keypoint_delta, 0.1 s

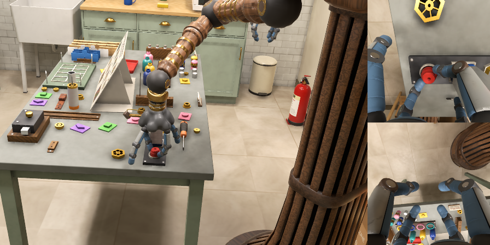R 436 565 1992, 0 100 0, -78 0 -62, 69, tips 0 -45 179, 44 0 179, 0 44 179, -44 0 179. L -54 835 1306, 0 100 0, -71 0 71, 32, tips 0 26 178, 115 0 177, 0 -25 178, -117 0 177. Base. Camera 872, 3 48 88, 100 -6 0

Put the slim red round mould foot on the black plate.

R500500500496500497503500503i500500500m500501500r499500500 L500501499510501491489501511t500488494i501500500m501517491r500500500
